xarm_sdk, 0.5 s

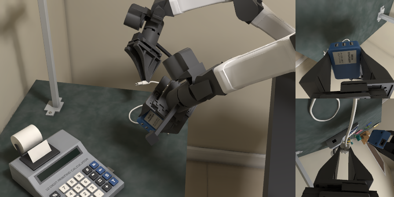R 550 -95 117, 3 88 -48, -74 34 58, 19. L 471 114 136, 53 -39 -75, 81 -1 58, 62. Camera 289 794 746, 22 -77 -60, -95 -31 5
right.set_servo_cartesian([550.1, -95.1, 117.2, 129.4, 41.4, -153.3])
right.set_gripper_position(216)
left.set_servo_cartesian([470.5, 113.9, 135.8, 142.1, 18.1, 75.5])
left.set_gripper_position(698)

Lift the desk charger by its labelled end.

right.set_servo_cartesian([510.3, -101.5, 147.1, 111.8, 30.0, -171.3])
right.set_gripper_position(102)
left.set_servo_cartesian([481.3, 85.1, 166.7, 125.2, 17.2, 58.6])
left.set_gripper_position(585)
